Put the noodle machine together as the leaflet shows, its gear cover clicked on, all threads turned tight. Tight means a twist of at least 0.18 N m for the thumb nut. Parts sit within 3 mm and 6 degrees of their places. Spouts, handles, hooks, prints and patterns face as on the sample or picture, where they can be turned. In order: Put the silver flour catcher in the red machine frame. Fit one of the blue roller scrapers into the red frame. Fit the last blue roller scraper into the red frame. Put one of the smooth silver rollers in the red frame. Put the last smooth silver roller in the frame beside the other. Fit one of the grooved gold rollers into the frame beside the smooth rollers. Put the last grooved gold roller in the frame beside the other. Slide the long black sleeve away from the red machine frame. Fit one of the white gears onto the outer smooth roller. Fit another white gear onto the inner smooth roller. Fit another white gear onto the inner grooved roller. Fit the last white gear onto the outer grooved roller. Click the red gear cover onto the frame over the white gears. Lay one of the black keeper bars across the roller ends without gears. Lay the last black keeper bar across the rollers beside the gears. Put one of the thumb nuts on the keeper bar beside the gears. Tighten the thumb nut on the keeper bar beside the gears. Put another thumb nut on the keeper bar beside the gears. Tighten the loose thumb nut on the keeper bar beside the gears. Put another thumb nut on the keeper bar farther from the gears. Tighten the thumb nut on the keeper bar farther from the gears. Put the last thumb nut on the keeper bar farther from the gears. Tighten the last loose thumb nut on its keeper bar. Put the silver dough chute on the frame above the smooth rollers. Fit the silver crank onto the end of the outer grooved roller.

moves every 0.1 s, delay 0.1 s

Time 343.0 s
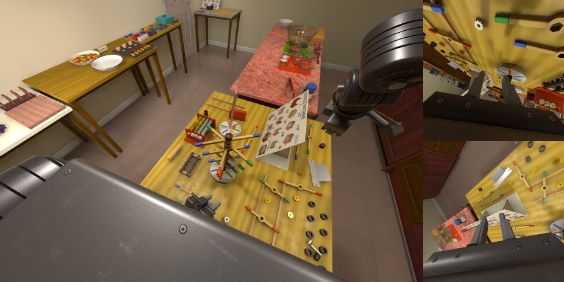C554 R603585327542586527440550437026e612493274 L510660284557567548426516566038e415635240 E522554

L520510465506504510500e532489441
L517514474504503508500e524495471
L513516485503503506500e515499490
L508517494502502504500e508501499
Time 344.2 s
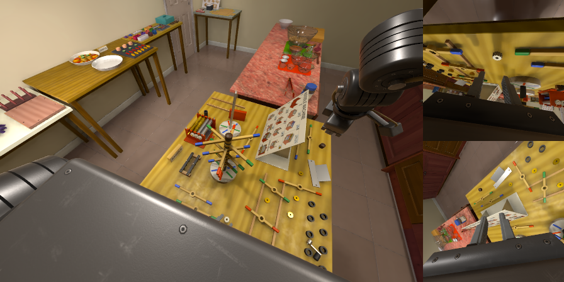C554 R603585327542586527440550437026e612493274 L520673271550571551429500570038e425635230 E522554

L506529507
L504523505
L502513502
L501505501
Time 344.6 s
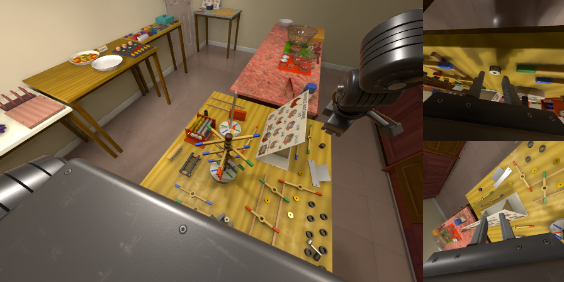C554 R603585326542586527440550437026e612493274 L522684274550571550429500571038e425637235 E522554

hold
hold
hold
L500500500500500500462
hold
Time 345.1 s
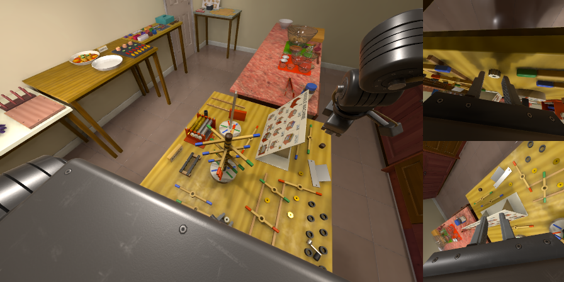C554 R603585326542586527440550437026e612493274 L522684274550571550430500571038e425637235 E522554

hold
hold
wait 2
L500493500
L499481500501501500500
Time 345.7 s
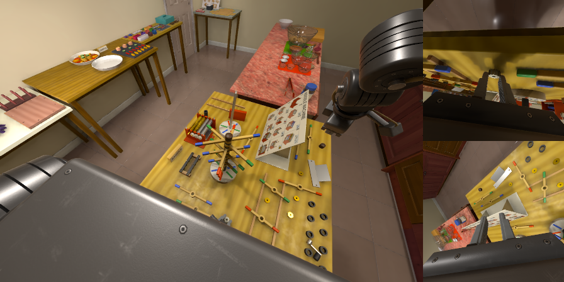C554 R603585326542586527440550437026e612493274 L522684274550571550430500571023e425637235 E522554

L495470506503505502500
L488463516507511504500e488500509
L480463529511515505500
L474468538513518506500
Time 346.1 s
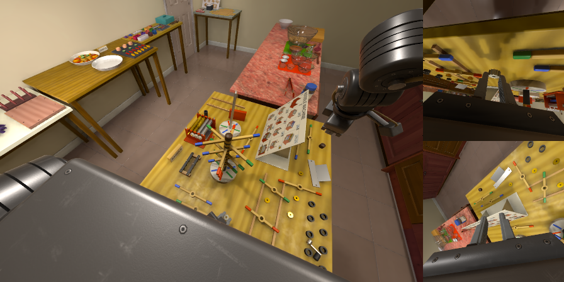C554 R603585327542586527440550438026e611493274 L519673278552570549437494577023e421637238 E522554

L470473543514519507500
L468476546515519507500
L468478546516518506500
L468480546516518506500
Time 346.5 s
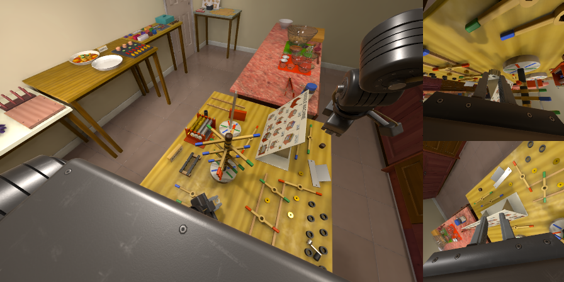C554 R603585326543586527440550437026e612493274 L508662294559566548459473587023e404634258 E522554

L468481546516518506500e444459587
L467481547516518506500
L467481547516517506500
L467481546516517506500
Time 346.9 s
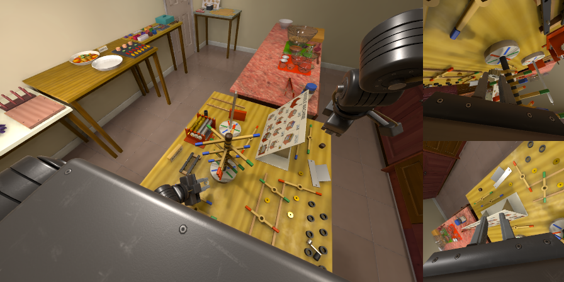C554 R603585326543586527440550437026e612493274 L496655312565560547482452586023e384615289 E522554

L468481544516517506500
L467482544517517506500
L467482545517516506500
L467482546518516505500
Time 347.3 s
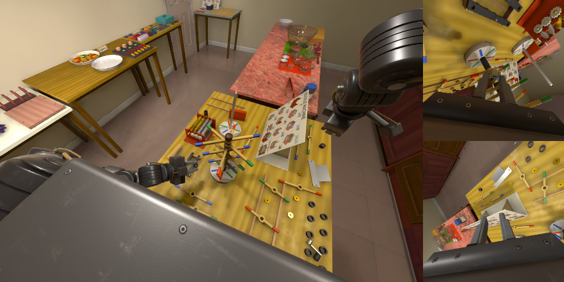C554 R603585326543586527440550437026e612493274 L485649327569556545502435576023e373595302 E522554

L467482546518516505500
L467484547519515505500
L468488548519514506500
L469494549519514506500
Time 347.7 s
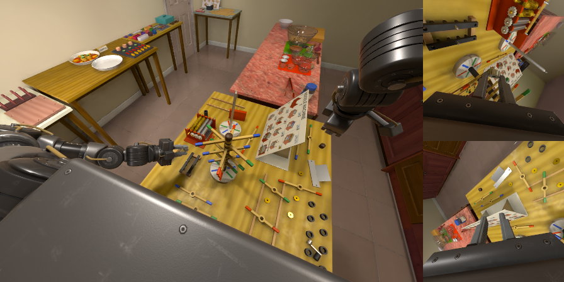C554 R603585326543586527440550437026e612493274 L471641348576550543524419553023e365572307 E522554

L472505547519514505500
L477519545519514505500
L486534537520513504500
L495546528521513505500
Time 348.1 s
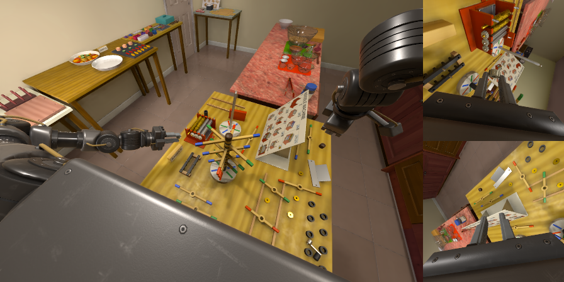C554 R603585327542586527440550437026e612493274 L460645366580544540537411525023e367575309 E522554

L504552520520512505500e526544512
L509550517519511504500e530543513
L511541519517509503500
L512531521515508503500
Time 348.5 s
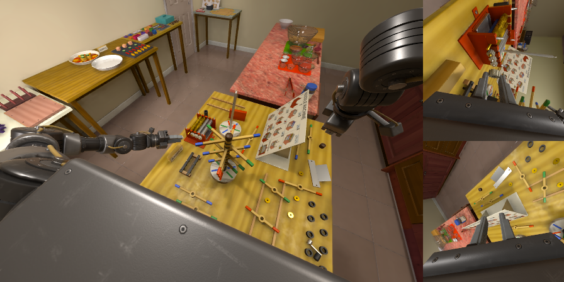C554 R603585326543586527440550437026e612493274 L461661373584539537543410498023e375587312 E522554

L512519523512506503500
L511510521508504502500
L508504516
L504501508501500501500
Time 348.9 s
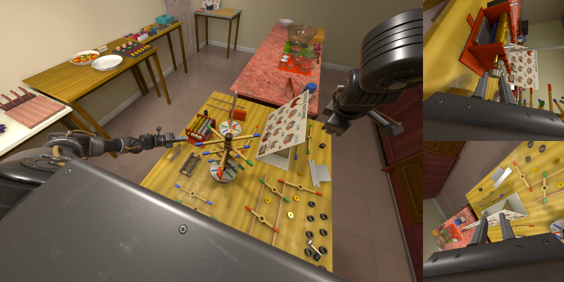C554 R603585326543586527440550437026e612493274 L466670382587535536544413478023e386598317 E522554

hold
hold
hold
hold
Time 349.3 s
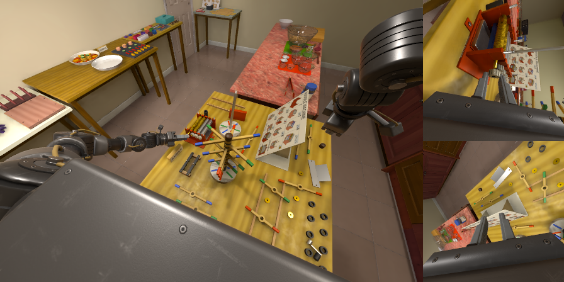C554 R603585327543586527440550437026e612493274 L467670384586535536545413478023e387598318 E522554

L500500502
L500501504501500500500
L502501506
L503500506
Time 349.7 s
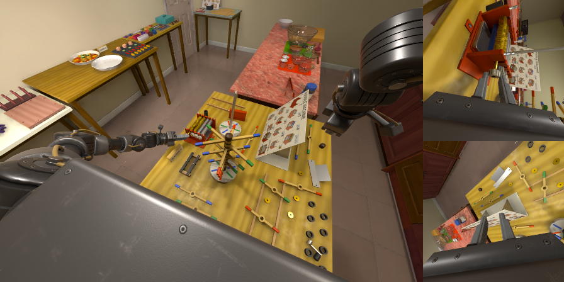C554 R603585326543586527440550437026e612493274 L467671385586535536545414477023e388598318 E522554

L503499506
L503499506
L504499508
L505499510
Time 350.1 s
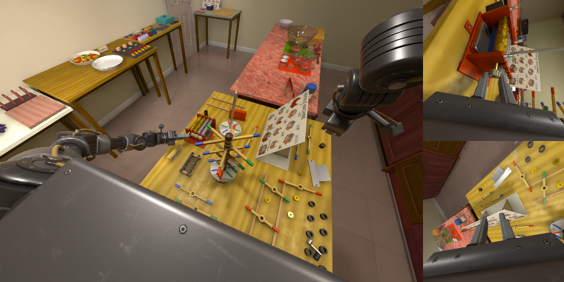C554 R603585327543586528440550438026e612493275 L468671386586536535545414477023e389598320 E522554

L506499512
L501501502500500500500
L501500502500499500500
hold
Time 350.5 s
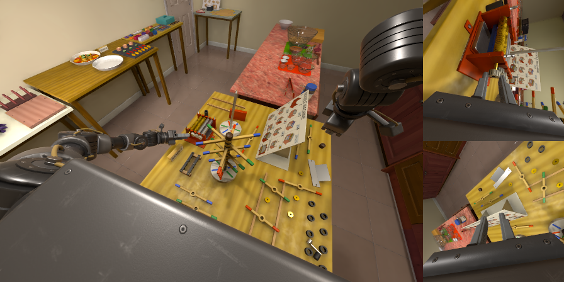C554 R603585327543586527440550437026e612493274 L467671386587536535545414477023e389598320 E522554

hold
hold
L501501501
R500500502 L500500501501499500500
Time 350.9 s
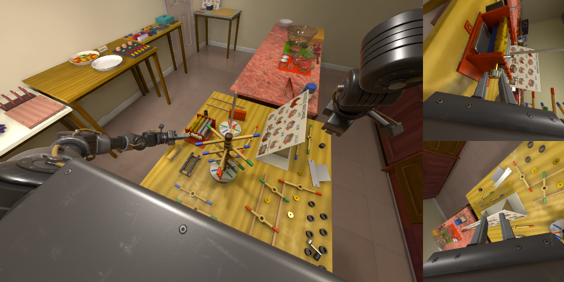C554 R603585327543586527440550437026e612493274 L467671386586536536545413478023e389598319 E522554

L499500498501499499500
L498500495501498499500
L497500494
hold
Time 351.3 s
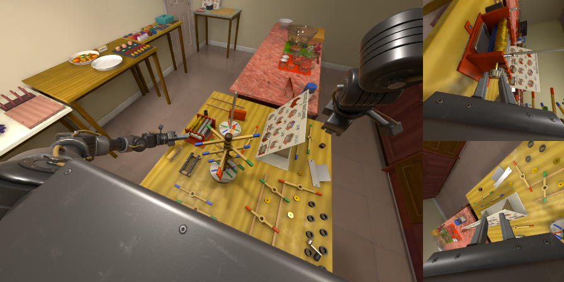C554 R603585327542586527440549437026e611493274 L467671384586534538544413478023e387599317 E522554

hold
hold
hold
L502500501499502501500
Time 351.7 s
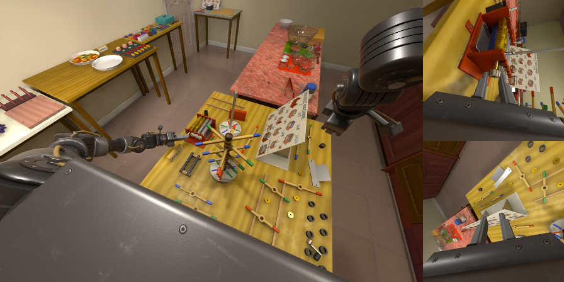C554 R603585327543586527440550437026e611493274 L466671384586534538544413477023e387599317 E522554

R500500499 L502500501497506502500
L503499502496508503500
L502500504497506502500
L503500505
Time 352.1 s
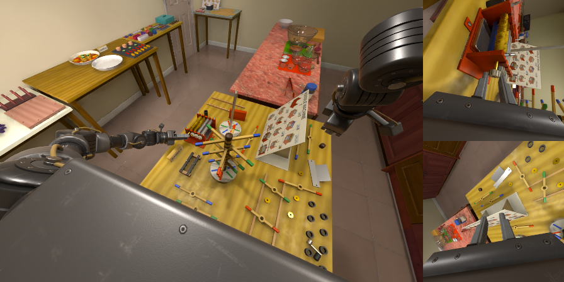C554 R603585327543586527440550437026e612493274 L467671385588538530545414477023e389597321 E522554

L503500506
L504499508
L505499510
R502501502 L506499512
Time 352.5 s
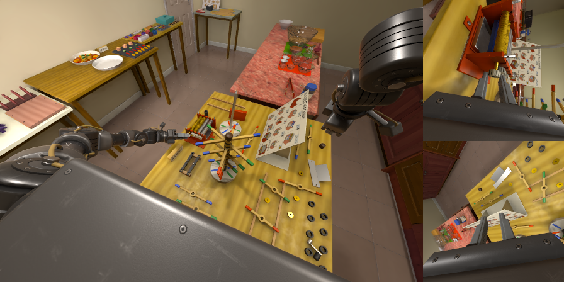C554 R603585327543586528440550438026e612493275 L468671386588538528545413477023e391597323 E522554

R502502503 L501501502500500500500
L501500502
L501500502500499500500
R500500501
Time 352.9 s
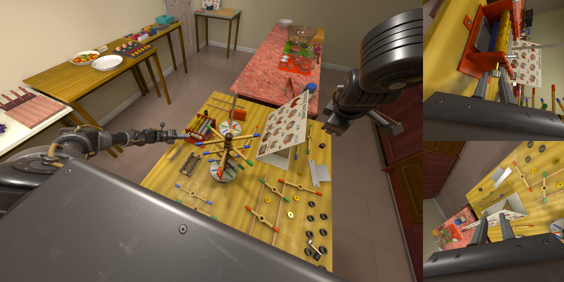C554 R603585327542586527440549437026e612493274 L467671385588539527545413478023e390597321 E522554

L501499503
L501499503
R500501501 L501499503501499500500
R500501502 L499497501
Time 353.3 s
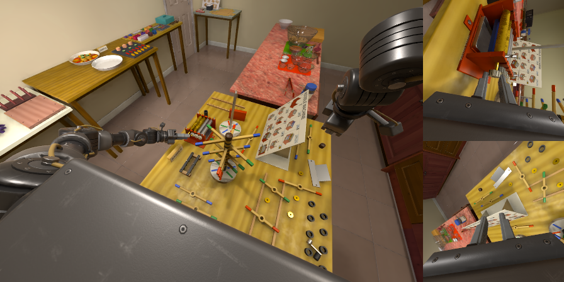C554 R603585327543586527440550437026e612493274 L467671386588539528545414478023e390597322 E522554

L498497498502498500500
L498497497
hold
hold
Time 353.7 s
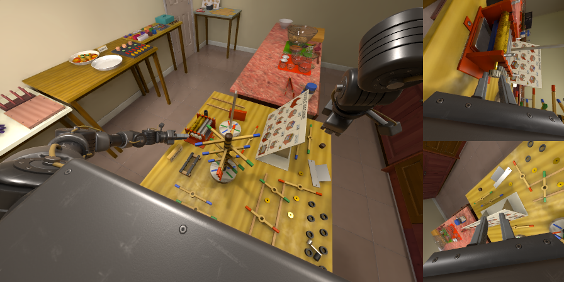C554 R603585327543586527440550437026e611493274 L467670385587538530545414477023e388596320 E522554

hold
hold
hold
L500501500499501499500
L500501501
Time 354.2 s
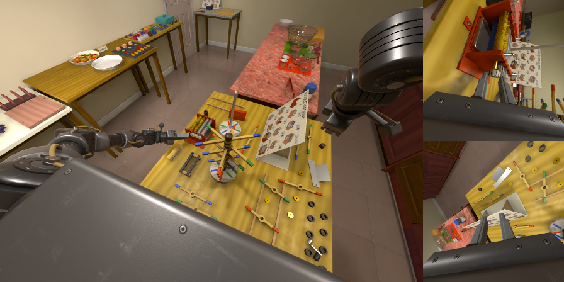C554 R603585327543586527440550437026e611493274 L467670385587538530545414477023e388596320 E522554

L501501503
L502500505
L504500506
R501500499 L504500506
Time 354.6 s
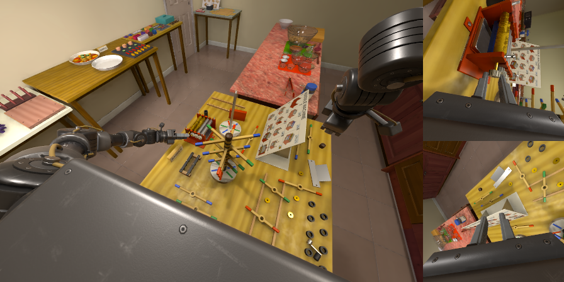C554 R603585327543586527440550437026e611493274 L467671386588538529544413478023e390597321 E522554

L504500506
L505500507
L506500509
L506500510
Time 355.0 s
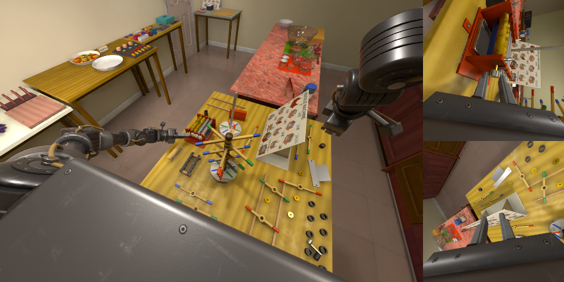C554 R603585327543586528440550438026e612493275 L468671388588538528544413478023e391597323 E522554

L505500508
L504500506
L503500503
L502500501
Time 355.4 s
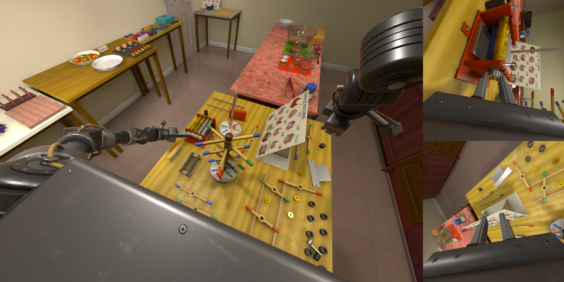C554 R603585327543586527440550437026e612493274 L469671390588538528544413478023e393598324 E522554

L501500499
hold
hold
L501500499
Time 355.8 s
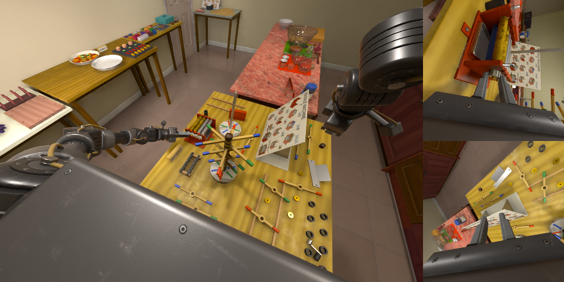C554 R603585327543586527440550437026e612493274 L469671389588538529545413478023e392597323 E522554

hold
R500500500 L500500499500500500510
L500500499500500500507
hold
L500500500
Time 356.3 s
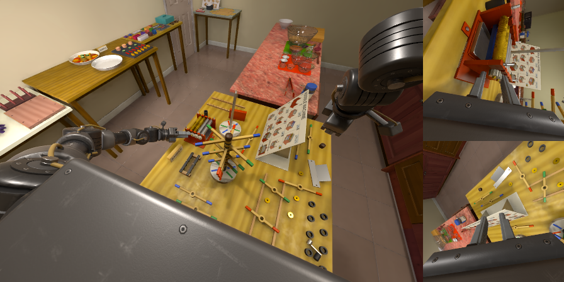C554 R603585327543586527440550437026e611493274 L469671389588538529545413478033e392598323 E522554

hold
L495497495
L489493489
L484486487
L483481489
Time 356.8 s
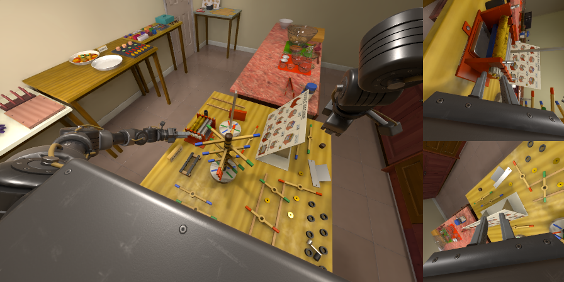C554 R603585327542586527440549437026e611493274 L466669386588538529545413478030e387595321 E522554

L485480492
L489484494
L494489497
hold
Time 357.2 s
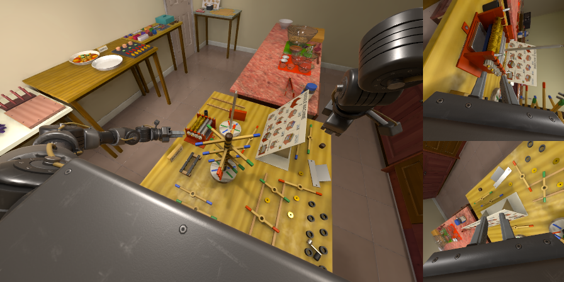C554 R603585327543586527440550437026e612493274 L461662384588538529545413478030e381589319 E522554

hold
hold
L506492501503501503500
L513483502505502507500
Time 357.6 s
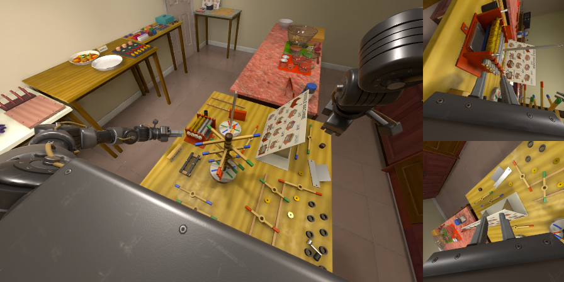C554 R603585327543586527440550437026e612493274 L461661384588538529545414477030e381589319 E522554

L520474504508503511500
L525469505509504513500
L527465505511506515500
L528462506511507516500
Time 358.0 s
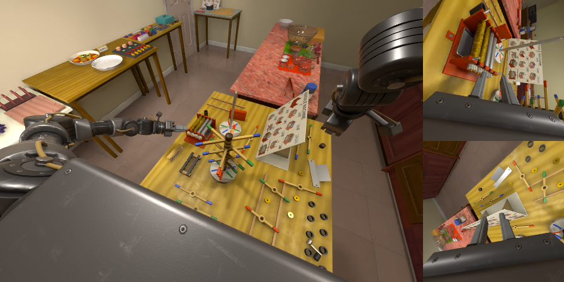C554 R603585327543586527440550437026e611493274 L469652385583547530555424466030e380582321 E522554

L528462506511507516500
L529461506510507516500
L529463505509508516500
L529461505509509517500
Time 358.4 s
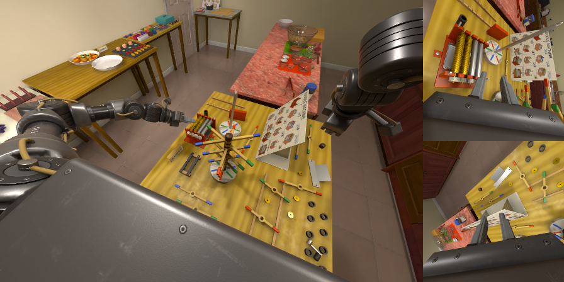C554 R603585327543586527440550437026e612493274 L481635388573561530567446449030e383572330 E522554

L529462505509509517500
L528461504509509516500e528475528
L527460501508510516500
L525458499507511517500
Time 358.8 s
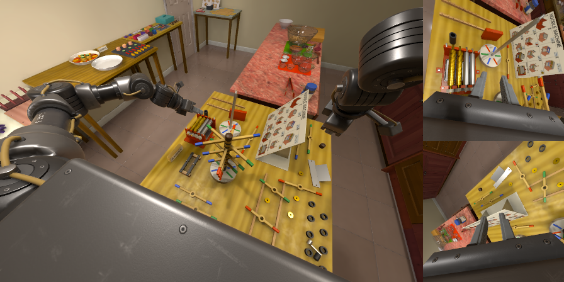C554 R603585327543586527440550437026e611493274 L491620389562572530569468435030e393563340 E522554

L523458495506511517500
L521457493506511516500
L517457488506511516500
L514457485505511516500
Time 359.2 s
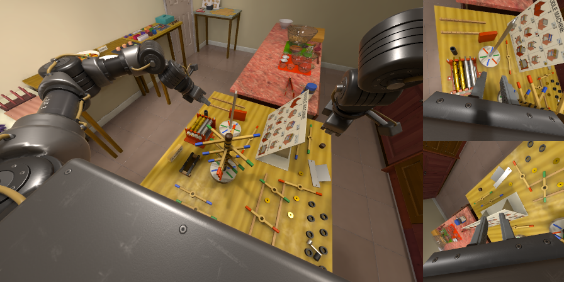C554 R603585327543586527440550437026e611493274 L499604386550582529563488423030e407551348 E522554

L510458482504511516500e532451511
L506463480503511514500e525445504
L502468480503510512500e519448499
L500474481502509511500e514456496
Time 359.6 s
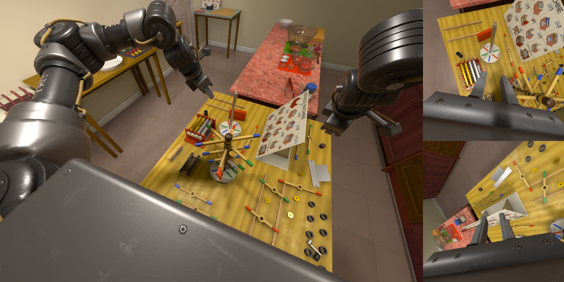C554 R603585327543586527440550437026e611493274 L502590380539588527553503416030e415536351 E522554

L499479485501507509500e512463495
L499485488500505506500e510472495
L499491493500503503500e505483496
hold
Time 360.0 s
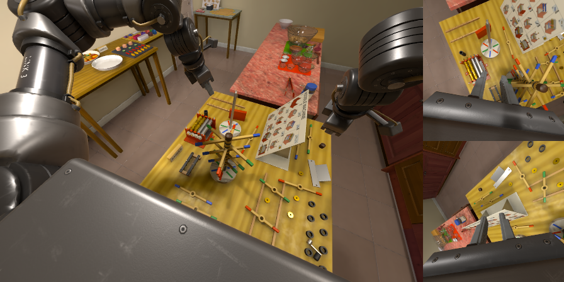C554 R603585327543586527440550437026e611493274 L502582375532591526545510411030e420520349 E522554

hold
hold
R500499499 L501501500500500500500 B503500497
B513500487
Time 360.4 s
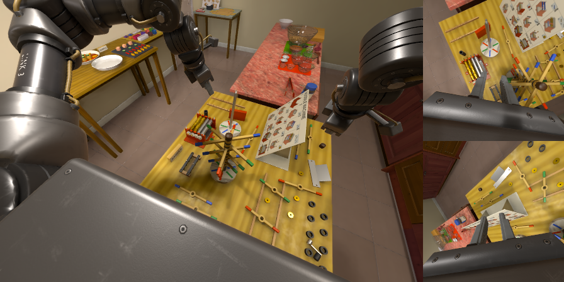C554 R603585327543586527440550437026e612493274 L502582375532591526545510411030e421520349 E522554

B528499473
R504503503 L504501503 B543499459
B552498451
R507506507 L507504508 B557497446
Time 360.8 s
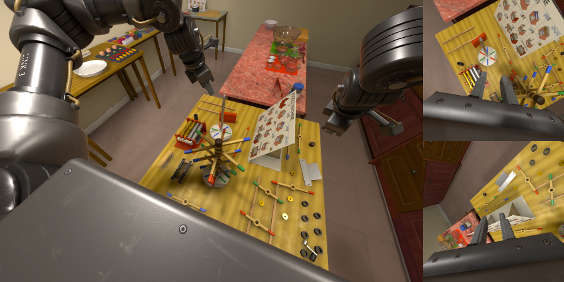C554 R603584327543586528440550438026e613493275 L502582375532591526545510411030e421520350 E522554

L504502503 B558497444
B553498450
B544498458
R497496494 B531499469
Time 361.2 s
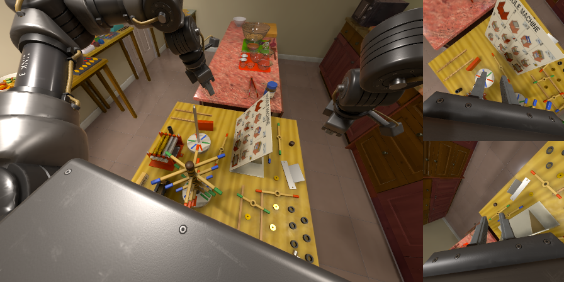C554 R603586326542587527440549437026e611493272 L502583374531592525545510411030e420519348 E522554

B516500484
R496498498 L495498497
hold
hold
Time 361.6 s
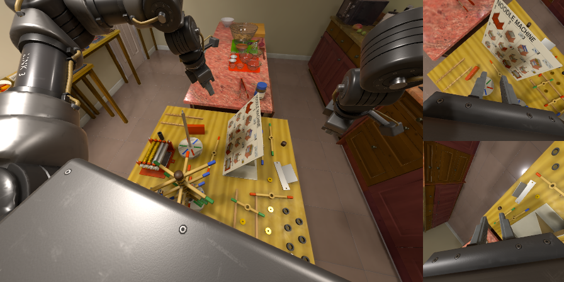C554 R603585327542586527440549437026e611493274 L502582374531591526545510411030e420519349 E522554

hold
hold
hold
hold
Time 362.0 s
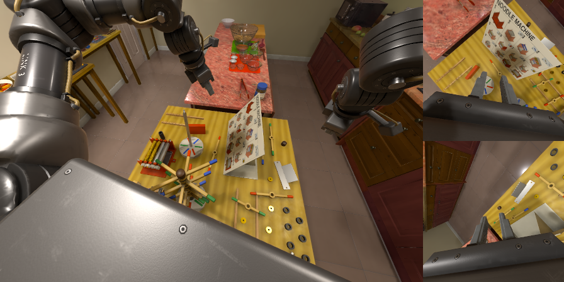C554 R603585327542586527440549437026e611493274 L502582374531591526545510411030e420520349 E522554

hold
hold
L496505502497494497506e495501499
L495512507494487494500e489503498
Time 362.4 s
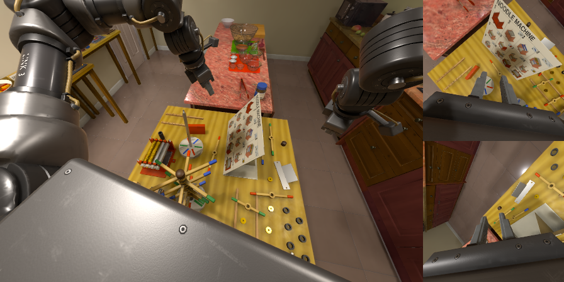C554 R603585327543586527440550438026e612493274 L502583375532591526547509412030e420520349 E522554

L493519511491480491500e485512499
L491523513489477489500e482521500
L488526514487474487500e480527500
L486526514486472487500
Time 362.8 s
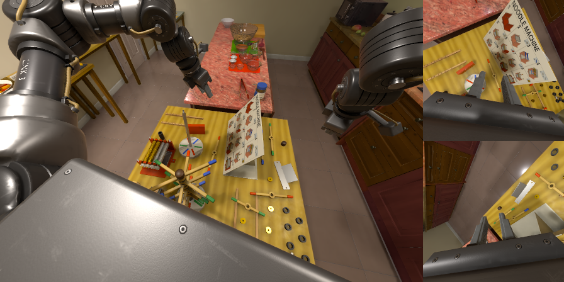C554 R603585327542586527440549437026e611493274 L498591379537590523570489429036e413526348 E522554

L486527514485471487500
L487527514484472487500
L489527515483472488500
L489527515483473488500
